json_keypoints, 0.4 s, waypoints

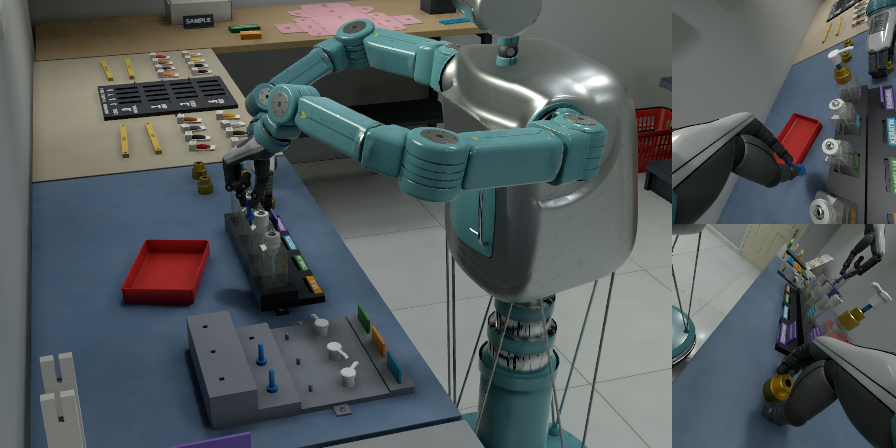R 476 -337 19, 0 0 -100, 34 94 0, 46, tips 15 17 124, 24 77 125, 7 77 125. L 585 15 183, -1 0 -100, -76 65 0, 0, tips 15 -37 125, 16 -56 126, 6 -44 67. Base. Camera 861 1461 839, -26 -86 -43, -96 29 0
{"right": {"points": [476.1, -336.7, 138.7, 464.6, -367.9, 18.8, 487.1, -306.1, 18.6], "thumb": [15.2, 16.6, 124.2], "index": [23.6, 77.2, 125.4], "middle": [6.6, 77.4, 125.3]}, "left": {"points": [585.2, 14.5, 302.6, 577.0, 21.1, 182.6, 592.2, 8.2, 182.5], "thumb": [15.4, -37.4, 124.5], "index": [16.0, -56.3, 126.1], "middle": [6.4, -43.6, 67.4]}, "base": [0.0, 0.0, 0.000]}

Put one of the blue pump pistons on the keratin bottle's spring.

{"right": {"points": [476.8, -337.0, 139.3, 464.7, -367.6, 19.4, 487.7, -306.3, 19.3], "thumb": [15.2, 16.8, 124.3], "index": [23.6, 77.0, 125.4], "middle": [6.9, 78.3, 125.6]}, "left": {"points": [564.2, -79.9, 326.1, 556.1, -73.6, 206.2, 571.3, -86.5, 206.1], "thumb": [16.1, -44.3, 122.6], "index": [17.1, -49.8, 124.1], "middle": [6.3, -43.5, 68.1]}, "base": [0.1, 0.0, 0.000]}
